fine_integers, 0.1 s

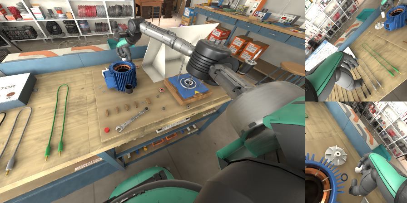R 727 -140 89, 0 0 -100, 89 45 0, 23, tips 16 20 106, 16 73 107, 6 44 74, -10 40 66, -22 40 59. L 378 325 275, 0 0 -100, -98 18 0, 40, tips 15 -19 124, 21 -74 126, 4 -75 125, -12 -75 122, -27 -77 109. Base. Head -25 43. Camera 136 -35 414, 56 -31 -77, -41 -91 6
72687,-13996,8923,16408,26768,41,2330,1610,2024,10603,1648,7335,10742,611,4372,7409,-1015,4032,6603,-2161,3952,5917,37792,32525,27486,20087,-24110,-55,3993,1510,-1945,12449,2093,-7397,12563,410,-7480,12495,-1238,-7498,12167,-2736,-7680,10912,0,0,0,-4311,7490

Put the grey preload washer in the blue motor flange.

72618,-13948,5680,16292,26841,38,2332,1602,2004,10604,1654,7263,10743,610,4385,7447,-1019,4038,6621,-2127,3955,5959,37793,32534,27487,20087,-24111,-57,4002,1521,-1916,12454,2090,-7414,12566,413,-7485,12492,-1241,-7483,12165,-2734,-7677,10915,3,-24,-1,-4309,7491
